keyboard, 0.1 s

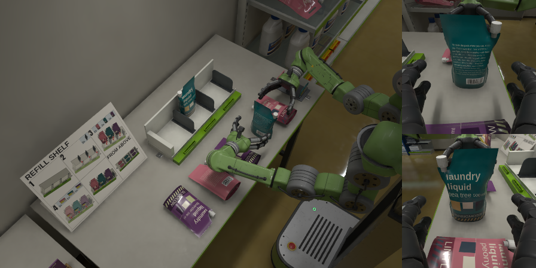R 313 1270 1025, -57 32 -75, -79 0 61, 125, tips 19 -71 147, 18 70 146, -18 70 147, -18 -70 147. L 205 1271 884, 58 31 76, 80 0 -61, 124, tips 19 70 147, 18 -70 146, -18 -70 147, -18 70 146. Base. Camera 2195, 0 83 56, 100 0 0

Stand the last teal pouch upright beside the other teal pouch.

R> a6 f4 s10 q1
